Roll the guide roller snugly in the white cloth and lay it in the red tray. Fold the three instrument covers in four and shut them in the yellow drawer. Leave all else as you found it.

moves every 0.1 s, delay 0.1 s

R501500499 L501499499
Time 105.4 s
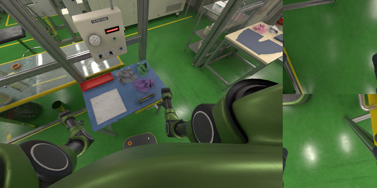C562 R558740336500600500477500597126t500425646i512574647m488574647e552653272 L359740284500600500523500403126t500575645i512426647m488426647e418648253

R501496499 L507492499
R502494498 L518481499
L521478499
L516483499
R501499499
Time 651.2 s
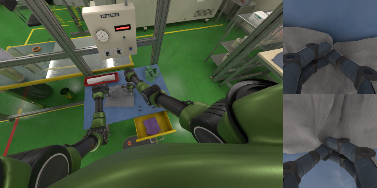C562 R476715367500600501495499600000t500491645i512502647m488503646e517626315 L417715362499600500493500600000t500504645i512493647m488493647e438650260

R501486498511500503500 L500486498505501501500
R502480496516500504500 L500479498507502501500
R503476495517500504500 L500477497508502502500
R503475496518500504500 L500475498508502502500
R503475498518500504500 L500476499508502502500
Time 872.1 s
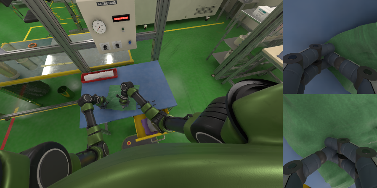C562 R466706331500600501548500588000t500501642i512501645m488501645e532649281 L418707329500600500578500562000t500500642i512498645m488499645e441654240

Rt500505497i500494497m500494497
Rt500512493i500488494m500488494
Rt500514492i500486493m500486493
hold
Rm500487493
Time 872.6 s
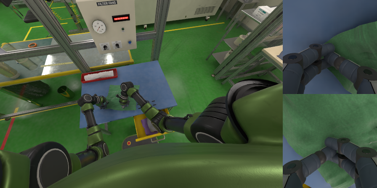C562 R466706331500600501548500588000t500500642i512502646m488502645e532649281 L418707329500600500578500562000t500500642i512498645m488499645e441654240

hold
Rt500509495i500491495m500491495
Rt500504498i500495498m500495498
Rt500499501i500499500m500500499
Rt500495502i500503501m500503501
Rt500501500i500498499m500498499
Rt500508495i500492495m500491495
Rt500514492i500487493m500486493
Ri500487493
hold
hold
hold
Rt500508495i500491495m500491495
Rt500502499i500496498m500496498
Rt500496502i500501501m500501501
Rt500495502i500503501m500503501
Rt500499501i500499500m500499500
Rt500507496i500493496m500493496
Rt500514492i500487493m500487493
Ri500487493
hold
Rm500487494
Rt500512494
Rt500510495i500490495m500490495
Rt500509495i500491495m500491495
Rt500513493i500488494m500488493
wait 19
R498487504499505500500
R495475510499510500500
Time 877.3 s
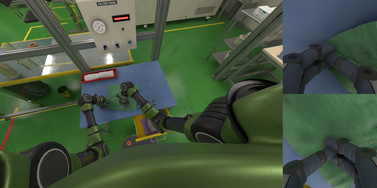C562 R466706331500600501548500588000t500502642i512501645m488500645e532649281 L418707329500600500578500562000t500500642i512498645m488499645e441654240

R491470516500516501500
R489475519501519501500
R487483521502522502500
R485489523503523502500t500502499i500496498m500496498
R484493524503523503500t500498501i500499500m500500499
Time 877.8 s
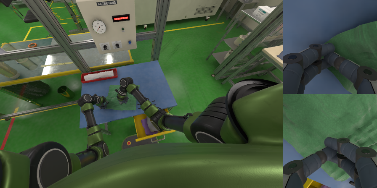C562 R462697338499600501568500574000t500502642i512501645m488500645e530648285 L418707329500600500578500562000t500500642i512498645m488499645e441654240

R483495525503523503500t500495502i500502501m500502501
R483495524503523503500t500494502i500502501m500502501
R483495524503523502500m500502501
R482495524504523502500i500502500
R482495525504523502500
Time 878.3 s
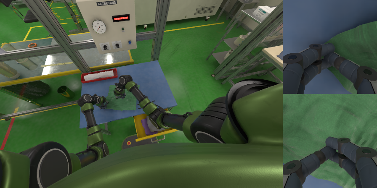C562 R454695348497600506588500547000t500500642i512502646m488502646e527646288 L418707329500600500578500562000t500500642i512498645m488499645e441654240

R482496524504523503500t500496501
R483495525503523503500
R482496525503523503500t500495501m500502500
R481498524503523503500i500502501
R480501524503523504500t500495502m500503501
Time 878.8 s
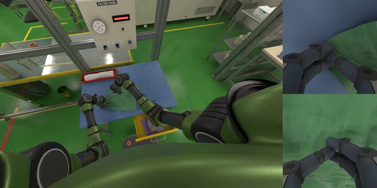C562 R447693359497599511599502515000t500499641i512503646m488502646e523644291 L418707329500600500578500562000t500500642i512498645m488499645e441654240

R479503524503523505500i500503501
R477504524503523505500t500495502
R476505524503523505500m500504501
R476506524503523505500
R477507523503523505500i500504501
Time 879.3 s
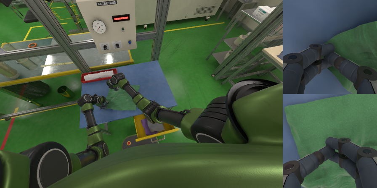C562 R436695370495599517597508479000t500499641i512503646m488502646e516639295 L418707329500600500578500562000t500500642i512498645m488499645e441654240

R477510522503523505500t500494502
R479514521503522505500
R481521518503518504500m500504502
R484526515502512503500t500494502
R490521509501507502500
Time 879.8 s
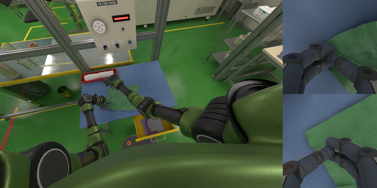C562 R428701378495598521587515454000t500497641i512504646m488504646e507632301 L418707329500600500578500562000t500500642i512498645m488499645e441654239

R496512505
Rt500507497i500494498m500494497 L501503498
Rt500515492i500488494m500487493
Rt500518491i500485493m500485492
R501499499t500515493m500487493
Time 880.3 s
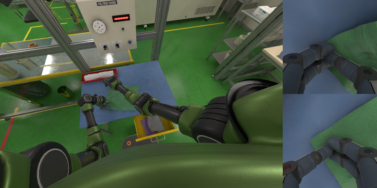C562 R426705380494597522585516450000t500498640i512503645m488502645e505629302 L418707328500600500578500562000t500500642i512498645m488499645e441654239

Rt500513494m500487494 L501504499
Rt500513494i500487494
R501498498
Rt500513494m500487493
Rm500486493
hold
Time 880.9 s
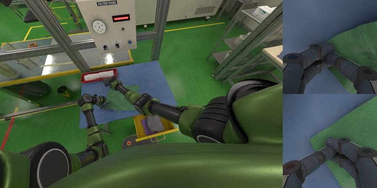C562 R426705380494597522585516450000t500501641i512502646m488502645e505630302 L418707329500600500578500562000t500500642i512498645m488499645e441654239

Rt500513493i500486493
Rt500510494i500488494m500488494
Rt500504498i500493497m500493497
Rt500498501i500498499m500498499
Rt500496502i500501500m500501500
R501500500
R501501500t500501500i500497498m500497498
R501502500t500508496i500490495m500490495
R501502500t500515492i500485492m500484492
R501502500i500485492
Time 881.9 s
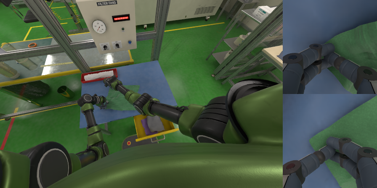C562 R426706380494597522585516450000t500501641i512503646m488502646e505629302 L418707329500600500578500562000t500500642i512498645m488499645e441654239

R500502500
Rt500513493i500486493
R500501500m500486493
hold
Ri500486493
hold
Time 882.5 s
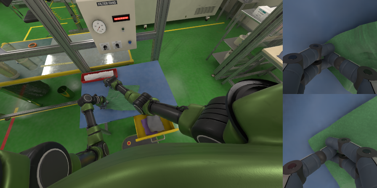C562 R426706380494597522585516450000t500501641i512502646m488502645e504629303 L418707329500600500578500562000t500500642i512498645m488499645e441654240

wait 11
R501501500
R501501503501500500500
R501501506
R502501508
R502501508501500500500
R502501508502500500500
R501501508
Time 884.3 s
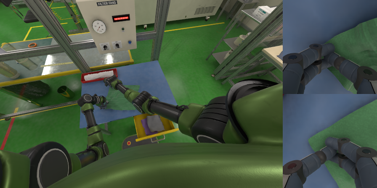C562 R426706383494597523585517450000t500501641i512502646m488501645e503626305 L418707329500600500578500562000t500500642i512498645m488499645e441654240

R501500508502500500500
R501500508
R501500508
R501500508501500500500
R501500508502500500500
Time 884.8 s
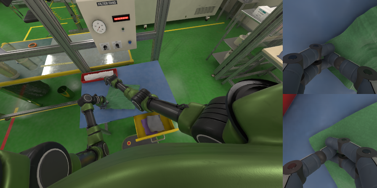C562 R426706386494597525585518451000t500501641i512502646m488501645e502623308 L418707329500600500578500562000t500500642i512498645m488499645e441654240

R501500508
R501500508502500501500
R502500507
R502500505 L501503498
hold
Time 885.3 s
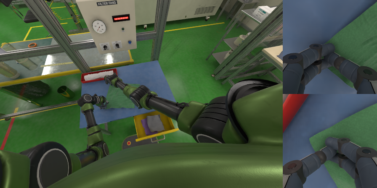C562 R426706390493596527585520451000t500501641i512502646m488501645e500620311 L418707329500600500578500562000t500500642i512499645m488499645e441654240

L501504498
hold
hold
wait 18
R507489498
R514479497500500499500
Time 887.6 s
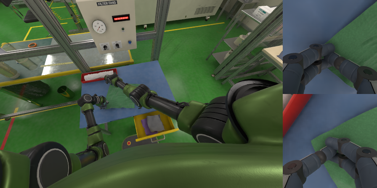C562 R427705390493596527585520451000t500501641i512502646m488502646e501620310 L419707329500600500578500562000t500500642i512499645m488499644e441654239

R525474497499499499500
R532475497498498498500
R540482498496497498500
R543487498495496498500
R546490499495496498500t500506497i500492496m500492496
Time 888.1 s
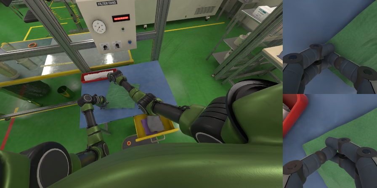C562 R441696389495597522587516453000t500501641i512502646m488502646e514634303 L418707329500600500578500562000t500500642i512499645m488499645e441654239

R547491499495495498500t500501500i500496498m500497498
R547492499495495498500t500496502i500501500m500501500
R547493499495495498500t500496502m500501500
R547495499495496497500
R547497498495496497500
